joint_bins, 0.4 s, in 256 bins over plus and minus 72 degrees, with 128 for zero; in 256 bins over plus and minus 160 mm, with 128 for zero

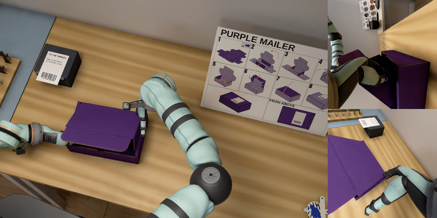R joints 79 46 -80 83 119 -79 47, 482 -117 169, -54 -6 -84, 73 47 -50, 81, tips 13 -10 103, 18 89 104, 3 90 105. L joints 20 48 -49 120 41 -31 -35, 401 74 103, 72 -19 -67, 10 98 -17, 0, tips 14 -40 103, 17 -53 104, 2 -43 106. Torso joints 320. Base. Camera 83 -366 1346, 36 16 -92, 38 -92 -1

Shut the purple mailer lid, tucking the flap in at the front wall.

133 108 120 100 144 114 146 255 128 128 128 128 128 128 128 128 128 128 128 128 128 128 128 128 0 128 128 128 128 128 128 128 128 128 128 128 128 128
